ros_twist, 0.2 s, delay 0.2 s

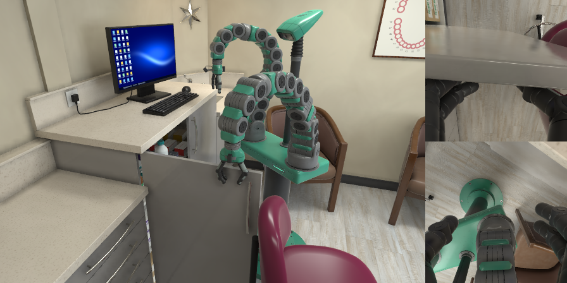R 274 -304 1201, 0 0 -100, -32 -95 0, 89, tips 0 -54 146, 12 53 147, -12 53 147. L 641 371 1033, -3 -4 -100, -63 77 -1, 40, tips 0 29 145, 12 -28 146, -12 -28 147. Camera 1219 1160 1641, -48 -77 -41, -85 53 0

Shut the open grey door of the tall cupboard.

right_twist: {linear: {x: 0.000, y: 0.000, z: 0.000}, angular: {x: 0.00, y: 0.00, z: 0.00}}
right_gripper: {position: 0.090}
right_thumb: {thumb_x: 0.000, thumb_y: 0.000, thumb_z: 0.000}
right_index: {index_x: 0.000, index_y: 0.000, index_z: 0.000}
right_middle: {middle_x: 0.000, middle_y: 0.000, middle_z: 0.000}
left_twist: {linear: {x: -0.163, y: -0.156, z: -0.001}, angular: {x: -0.22, y: 0.25, z: 0.51}}
left_gripper: {position: 0.040}
left_thumb: {thumb_x: 0.000, thumb_y: 0.000, thumb_z: 0.000}
left_index: {index_x: 0.000, index_y: 0.000, index_z: 0.000}
left_middle: {middle_x: 0.000, middle_y: 0.000, middle_z: 0.000}
